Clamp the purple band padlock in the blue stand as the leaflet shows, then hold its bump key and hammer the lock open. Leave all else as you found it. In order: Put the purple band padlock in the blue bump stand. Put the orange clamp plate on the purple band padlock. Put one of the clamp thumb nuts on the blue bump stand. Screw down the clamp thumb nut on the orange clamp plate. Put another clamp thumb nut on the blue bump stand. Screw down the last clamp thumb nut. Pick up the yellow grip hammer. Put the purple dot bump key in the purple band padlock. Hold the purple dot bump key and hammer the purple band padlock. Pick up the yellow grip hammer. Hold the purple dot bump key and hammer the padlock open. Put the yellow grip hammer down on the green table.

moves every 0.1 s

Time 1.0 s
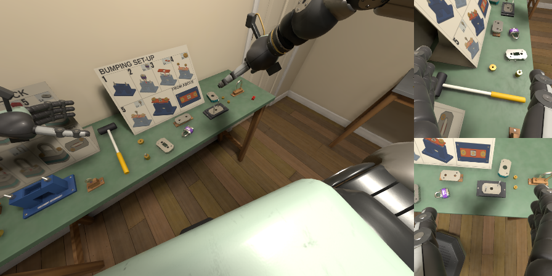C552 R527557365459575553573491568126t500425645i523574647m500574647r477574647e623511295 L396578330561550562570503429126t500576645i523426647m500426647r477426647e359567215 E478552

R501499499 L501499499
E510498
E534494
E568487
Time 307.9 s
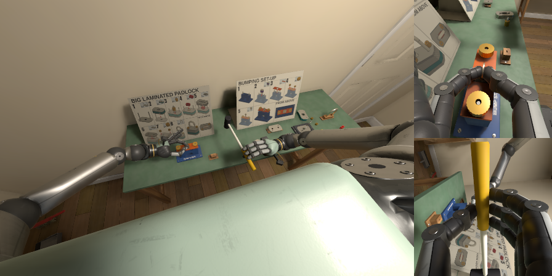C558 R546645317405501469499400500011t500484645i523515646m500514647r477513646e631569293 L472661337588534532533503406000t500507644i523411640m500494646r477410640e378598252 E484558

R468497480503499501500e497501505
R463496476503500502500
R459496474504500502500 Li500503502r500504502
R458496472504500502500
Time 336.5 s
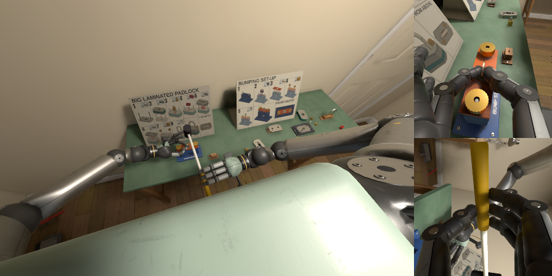C558 R498631289406513467496404473011t500484645i523515646m500514647r477513646e627572300 L472661338587535535536504407000t500508644i523422645m500494647r477422645e379600250 E484558

R471428502524500509500 L500500503500520499500t500485492m500528483e510485541
R480481496507500503500 L499499502500515500500t500484491m500531480
R498548493485500495500e484524512 Lt500481490m500533478
R513587499471500491500e478535512 Lt500481489
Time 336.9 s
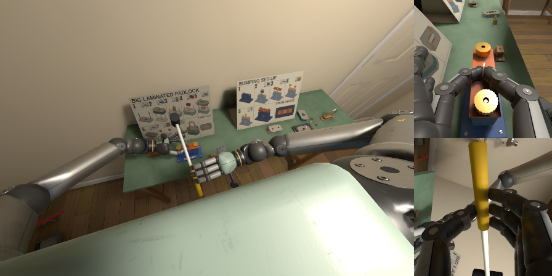C558 R491624288406513468499407464011t500484645i523514646m500514647r477513646e626573302 L473661338592534518518504402000t500508644i523422645m500495646r477422645e382596260 E484558

R520600507467500489500e474541510 L500499499500501500500t500483491m500529481r500501500
R522592510470500490500e473540507 Lt500489495i500502501m500521488r500503501
R523522505493500497500 Lt500493497m500516492r500502501
R524442499519501505500i500494498r500483494 Lt500492496i500501500m500518491
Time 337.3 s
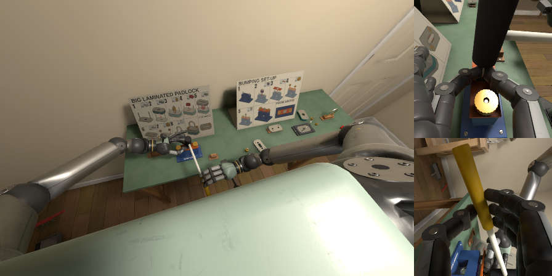C558 R500655291408511463489401498012t500484645i523511645m500514647r477517647e618584304 L472661337593534517517503402000t500508644i523424646m500495646r477424646e382596260 E484558

R519415495527501507500 Lt500488495i500499499m500521489r500499500
R498469491510500503500i500488495r500490496 L501499499500504501500t500486493m500523487
R480524492493499498500 L500499500500507500500t500491496m500516492
R481530498490499497500 Lt500490495m500520489
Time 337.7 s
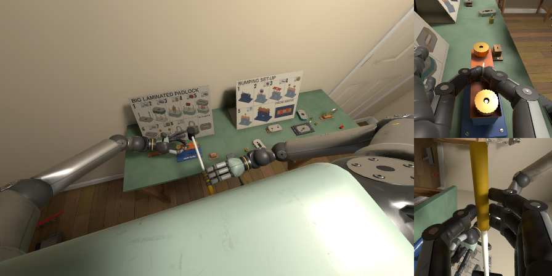C558 R501641290407513466493402483011t500484645i523514646m500514647r477513646e625576302 L472661339593534513513504401000t500508644i523423645m500494647r477423646e383595265 E484558

R492511500 L500499500500502500500t500488494m500523487
Lt500489495m500519490
Lt500486493m500521488
Lt500488495m500519490
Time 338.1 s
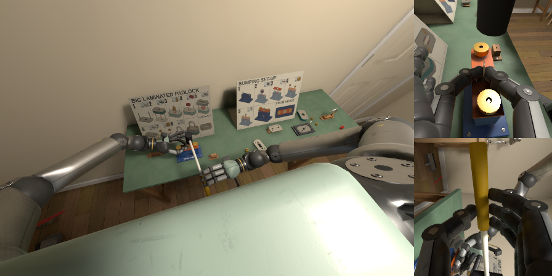C558 R499643289407513465491401487011t500484645i523514645m500514647r477513646e623579302 L472661338593534512511504401000t500509644i523423645m500495646r477423646e383594265 E484558

Lt500491496m500515492
R500491499503501501500 L501500497500491500500
R500479498507501501500 L502500494500476500500
R499472497509501501500 L501499493500475500500t500489495m500516492r500499499
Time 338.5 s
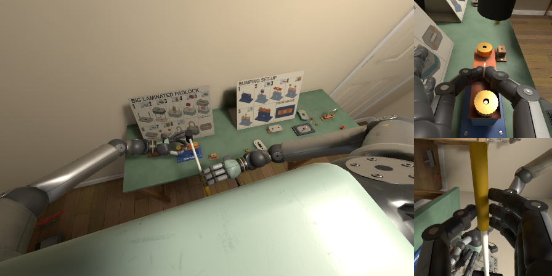C558 R499639288407514467492402483011t500484645i523514645m500514647r477513646e625576300 L473661337590535526527504404000t500509644i523423645m500495646r477423646e380598254 E484558

R499471497510500502500 L500499495500487499500t500487494m500519490
R490453500516500506500 L500500499500503499500t500486493m500524486
R475424503525500510500e505477502 L500500502500517500500t500485492m500528483
R477453499516499506500e498490508 L499499502500518500500t500487493m500525485
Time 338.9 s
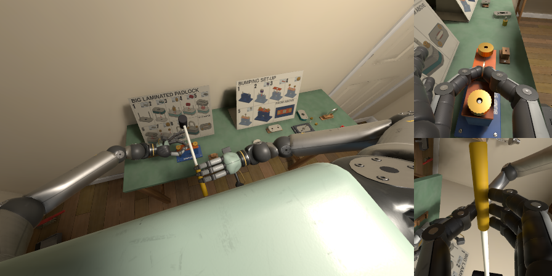C558 R494618290405514470499409459011t500484645i523515645m500514647r477513646e628568300 L472661338590534526526504404000t500508644i523423645m500494647r477422645e380599256 E484558

R491522493493500498500 L499499501t500490495m500522488r500501501
R507576496475500492500i500491497r500487495 Lt500491496i500501501m500518491
R516597503468500489500 Lt500492496m500516492
R520602510467500488500
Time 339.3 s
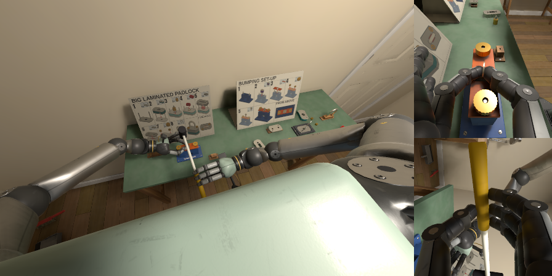C558 R495641289407514466491402485011t500484645i523514646m500514647r477513646e622579304 L472661338592534519519504402000t500508644i523423645m500494647r477423646e382597260 E484558

R521555508483500494500e487519504 Li500499500
R522471501510500503500e522470491 Lr500500499
R522414496527501507500i500495498r500481493e544438475 Lt500491496r500499499
R507443492i500490497r500488496 L500499498500503500500t500489495m500518491
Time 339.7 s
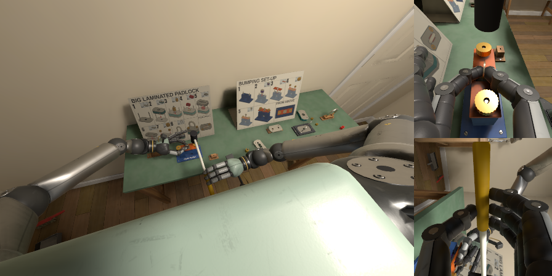C558 R504638291407515467491402481011t500484645i523515646m500514647r477513646e628572299 L472661337592534519519503402000t500509644i523422645m500495646r477423645e382597259 E484558

R486510491497500499500i500488496r500490497 L500499499500508500500t500491496m500515492r500499500
R480534496489499497500 L500499501500507500500t500490495m500519490
R488519500 Lt500489494m500523487
L500499499500501500500t500490495m500519490r500501500
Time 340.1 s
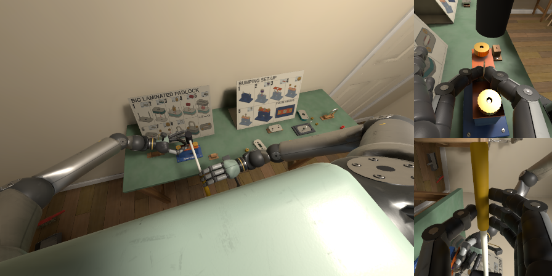C558 R499643289407514466490401487011t500484645i523515646m500514647r477513647e623577302 L472661337593534512511503401000t500509644i523422645m500495646r477422645e384595263 E484558

Lt500487494m500520489
Lt500485493m500522488
Lt500490496m500515492
Lt500489496m500517491
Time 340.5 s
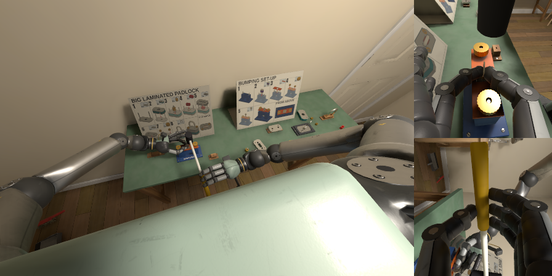C558 R499643289407515466489401487011t500484645i523515646m500514647r477513647e623577302 L472661338593534511511503401000t500509644i523422645m500495647r477423645e384595265 E484558

R499496499502500501500 L501500498500496500500t500491496m500515492
R498485498506500501500 L502500495500482500500e487512462
R497475497510500502500 L501499493501473500500t500489495m500517491r500499500
R497471497511500503500 L500499494500481500500t500486493m500520489
